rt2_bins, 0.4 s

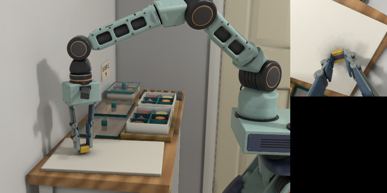R 588 241 50, -1 0 -100, 81 59 -1, 27. Base. Camera 333 1314 459, 6 -97 -24, -100 -7 1

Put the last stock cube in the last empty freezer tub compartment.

0 106 108 174 128 128 151 214 128 128 128
